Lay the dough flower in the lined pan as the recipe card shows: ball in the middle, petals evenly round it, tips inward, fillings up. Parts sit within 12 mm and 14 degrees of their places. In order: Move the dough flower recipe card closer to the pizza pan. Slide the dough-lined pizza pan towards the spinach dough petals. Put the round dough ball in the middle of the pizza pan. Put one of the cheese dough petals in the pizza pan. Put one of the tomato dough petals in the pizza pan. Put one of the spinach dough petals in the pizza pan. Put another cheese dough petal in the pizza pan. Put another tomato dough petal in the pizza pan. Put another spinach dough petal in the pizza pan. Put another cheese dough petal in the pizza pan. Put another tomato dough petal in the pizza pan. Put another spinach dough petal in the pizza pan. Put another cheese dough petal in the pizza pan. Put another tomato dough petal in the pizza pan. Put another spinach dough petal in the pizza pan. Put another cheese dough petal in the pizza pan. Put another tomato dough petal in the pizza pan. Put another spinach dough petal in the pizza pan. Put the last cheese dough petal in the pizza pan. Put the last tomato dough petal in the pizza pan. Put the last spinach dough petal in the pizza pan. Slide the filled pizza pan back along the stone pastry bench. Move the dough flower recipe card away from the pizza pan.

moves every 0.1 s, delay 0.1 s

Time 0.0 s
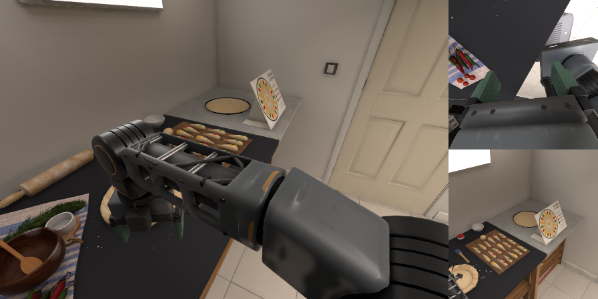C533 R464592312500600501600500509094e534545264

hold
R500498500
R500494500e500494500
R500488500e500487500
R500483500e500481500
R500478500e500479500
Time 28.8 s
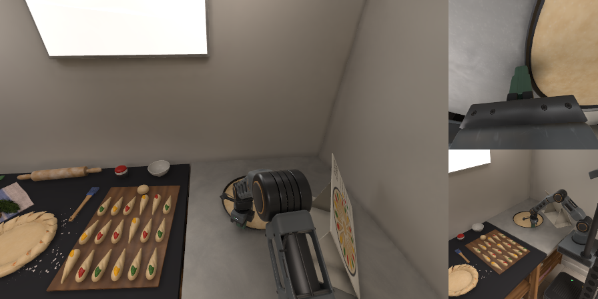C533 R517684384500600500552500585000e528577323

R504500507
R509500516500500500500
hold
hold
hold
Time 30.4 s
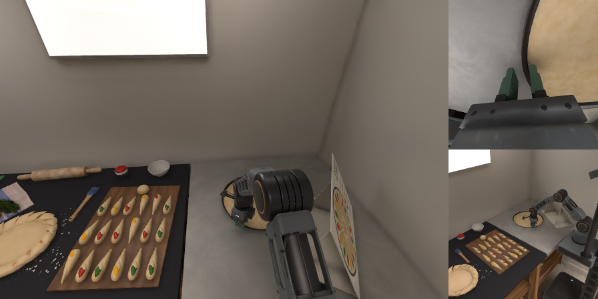C533 R518682386500600500551500586024e529576323

R501502500
R501505500
R501508500
R500509500
R500507500
R500505500
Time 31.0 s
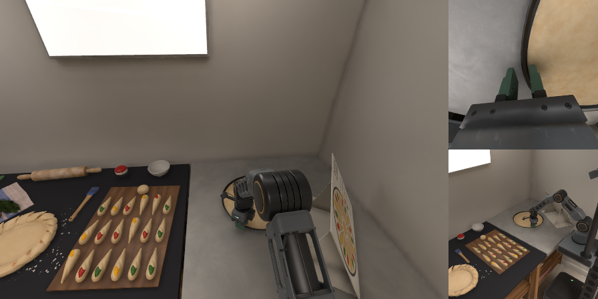C533 R518684386500600500551500586024e529578324

hold
hold
R500501500499500500476
hold
hold
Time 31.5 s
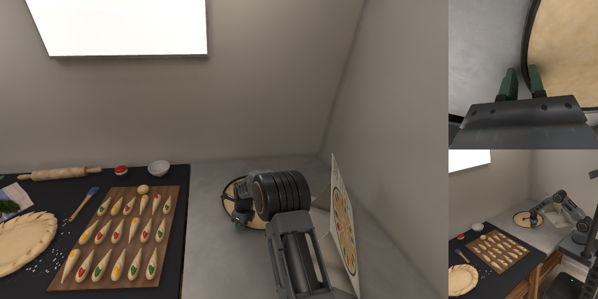C533 R518686386500600500551500586024e529578324

R500501500
hold
hold
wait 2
R498501496
R496501493
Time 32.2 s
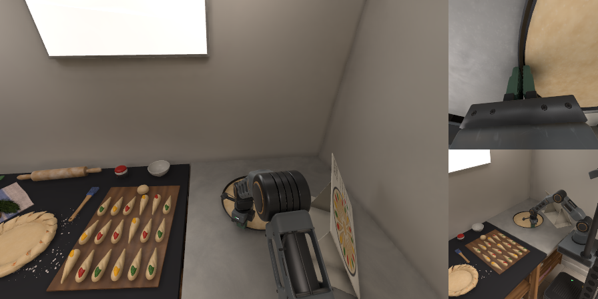C533 R518686386500600500552500586005e529578324

R492501487
R489501482
R486501475
R483501471
R480501466
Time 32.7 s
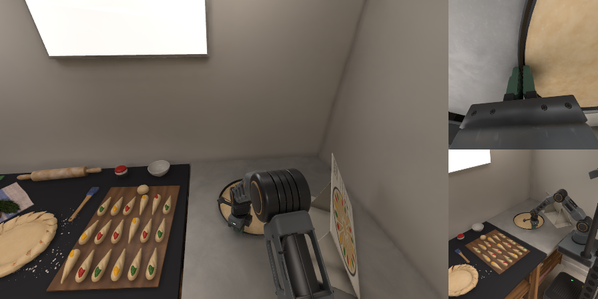C533 R514686379500600500551500586005e526575321

R478500463
R477500461
R478500462
R478500462
R478500463
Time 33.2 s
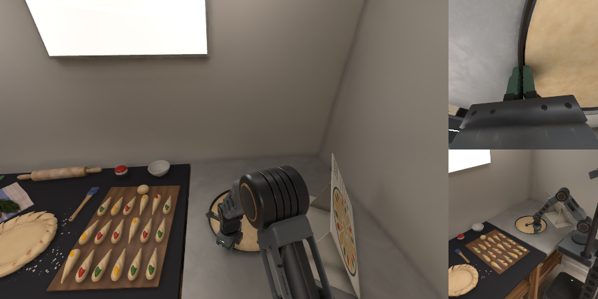C533 R503686360499600501551500586005e520567313

R478500463
R477500461
R477500461
R478500462
R478500463
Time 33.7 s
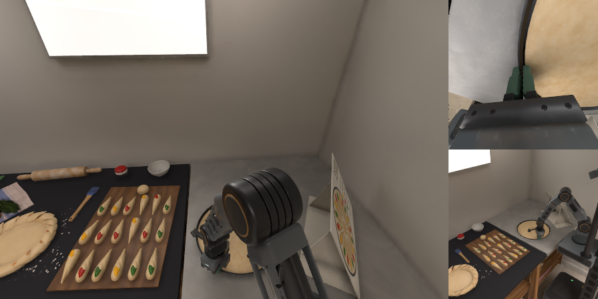C533 R491686341500600500551500586006e514563304

R478500463
R478500463
R479500464
R482500469
R485500475
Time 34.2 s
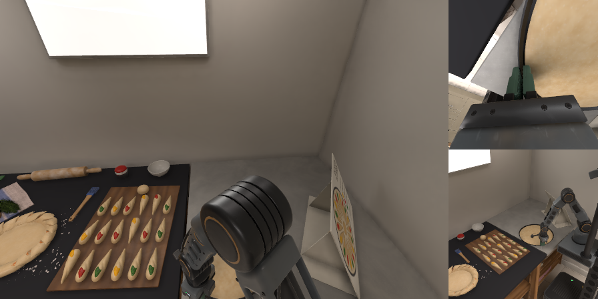C533 R479686321500600500551500586005e507560294

R489500482
R493500488500499500519
R497500494
hold
hold
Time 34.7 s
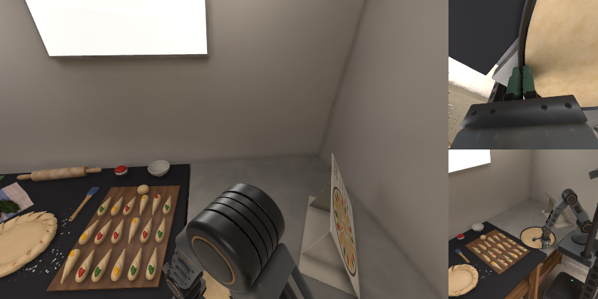C533 R474686312500600500551500586005e504559289

hold
hold
hold
hold
R500493500
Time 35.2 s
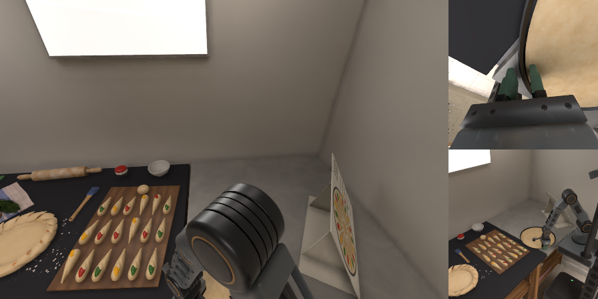C533 R474686312499600500551500586024e504559289

R500484500
R500470500
R501459499500500500540
R504449497499500500540
R507444495499500500540
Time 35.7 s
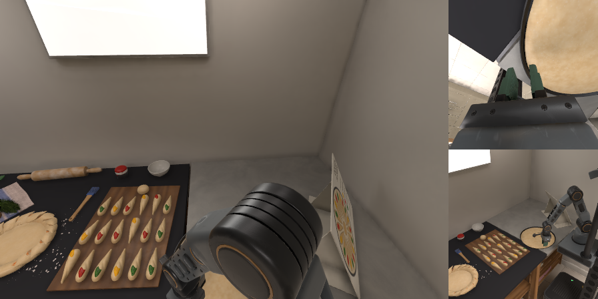C533 R475671312499600500551500586024e512553283

R508449494500500500540
R507458494500500499538
R505471496
R503482498
R502492499
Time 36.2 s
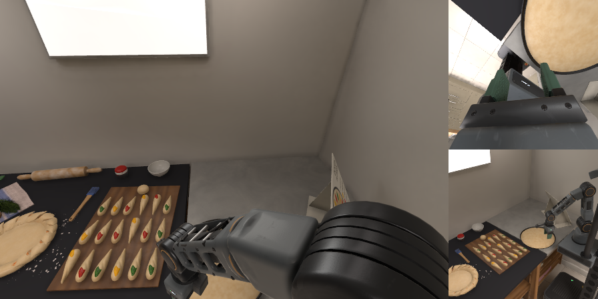C533 R478649310500600500551500586064e529546269

hold
hold
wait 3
B500500498
B499500494
B497500487
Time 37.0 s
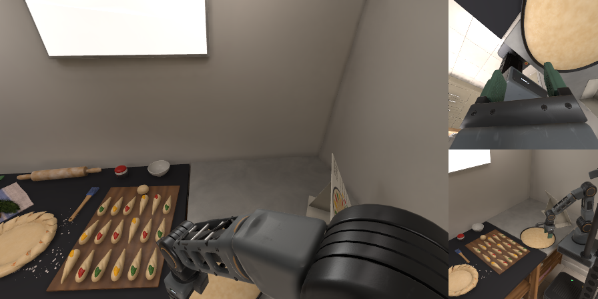C533 R478648309500600500551500586070e530546268

B495500479
B494500471
B492500465
B491500458
B489500452
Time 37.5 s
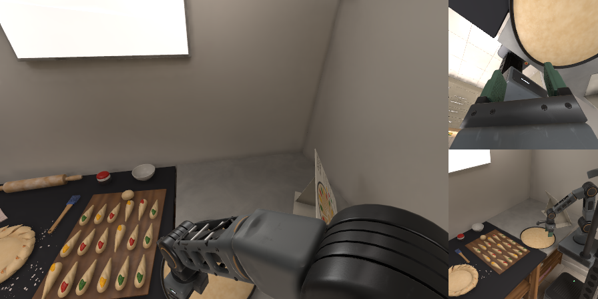C533 R478648309500600500551500586070e530546268

B488501446
R501500501 B487501441
B486501437
B485501432
B484501427
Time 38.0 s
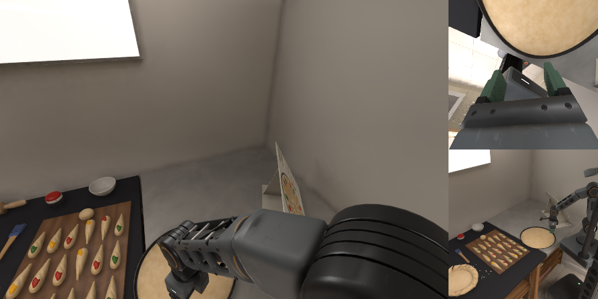C533 R478648309500600500551500586070e530546268

B483501423
B482501420
B481502416
B481502414
B481502415
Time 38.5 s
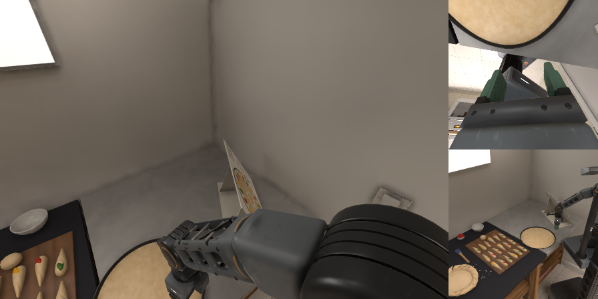C533 R478648310500600500551500586070e530546268

B480502414
B480502413
B481502413
B481502414
B481502416
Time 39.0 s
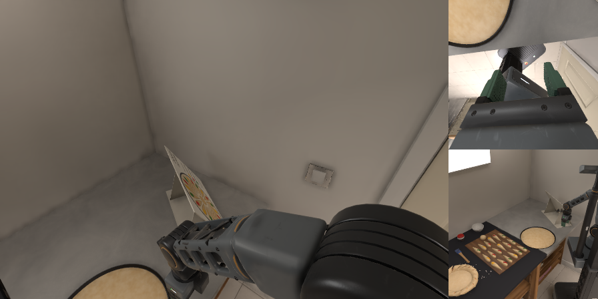C533 R478648310500600500551500586070e530546268

B481502418
B482502421
B483502424
B484502427
B485501431
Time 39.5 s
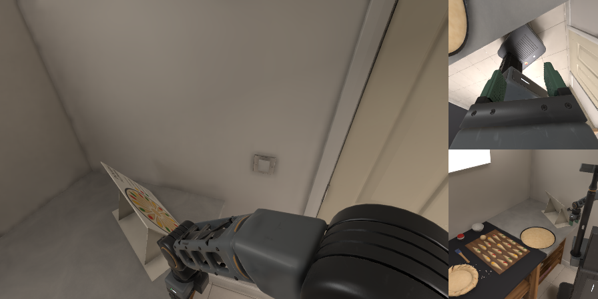C533 R478648309500600500551500586070e530546268

B486501437
B487501441
B488501446
B489501451
B491501458
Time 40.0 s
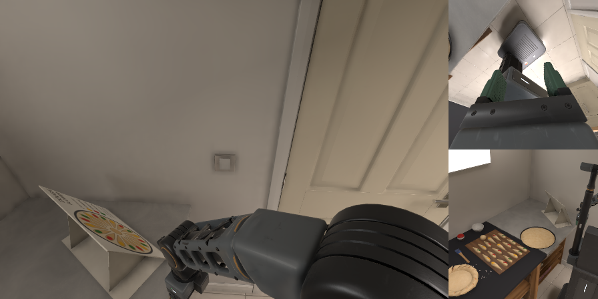C533 R478648309500600500551500586070e530546268

R499500500 B493501464
B494501471
B495501478
B497501485
R500499499 B499501492
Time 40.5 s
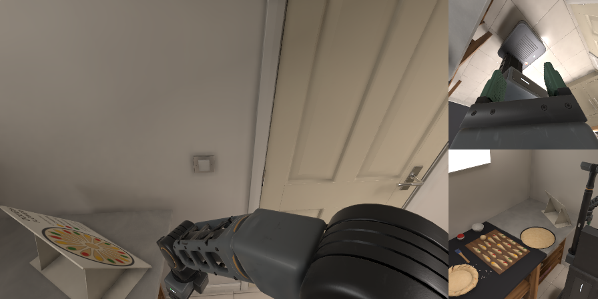C533 R478648310500600500551500586070e530546268

B498501497
R500500500 B492501500
B485501503
B477501507
B470500512
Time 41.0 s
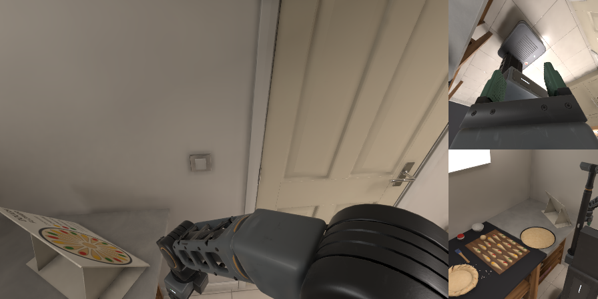C533 R478648309500600500551500586070e530546269

B463500515
B457500516
B451499516
B445499518
B440498518
